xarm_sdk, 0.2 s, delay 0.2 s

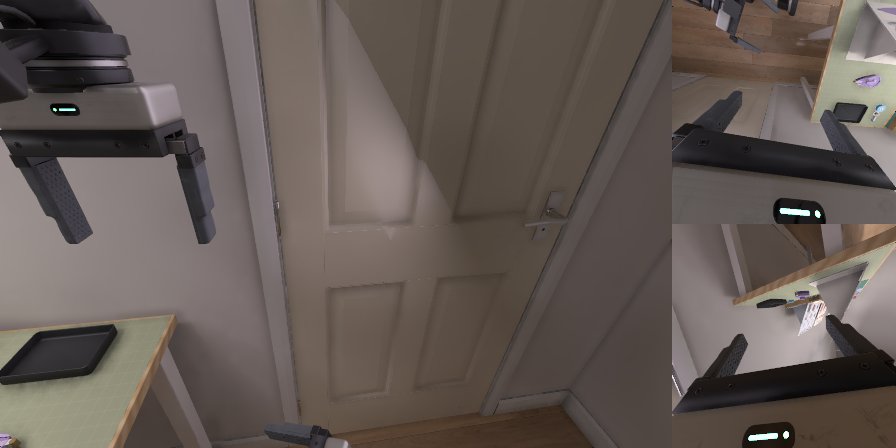R 269 102 131, 29 88 -37, -95 32 0, 110. L 357 183 435, 0 0 -100, 0 100 0, 110. Base. Head 0 30. Camera 128 0 568, 87 0 -49, 0 -100 0
right.set_servo_cartesian([268.8, 101.9, 131.4, 180.0, 68.4, -108.4])
right.set_gripper_position(850)
left.set_servo_cartesian([357.1, 182.6, 434.7, 180.0, 0.2, -180.0])
left.set_gripper_position(850)
base.move(0.0, 0.0, 0.0)
head.move(0.0, 29.6)

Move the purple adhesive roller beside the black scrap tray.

right.set_servo_cartesian([270.6, 102.4, 130.9, 179.6, 68.3, -108.7])
left.set_servo_cartesian([359.6, 183.1, 433.5, 180.0, 0.0, -180.0])
base.move(66.6, 4.0, 6.7)
